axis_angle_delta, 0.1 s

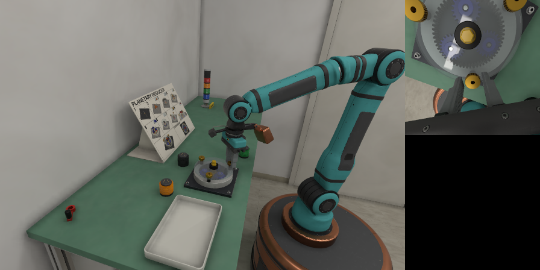R 440 227 71, 0 0 -100, 68 -73 0, 32. Camera 282 969 537, 32 -85 -42, -93 -37 4

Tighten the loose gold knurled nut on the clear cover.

position: 0.1 0.0 0.0; rotation: -0.02 0.05 1.00 1.1; gripper: 3.9
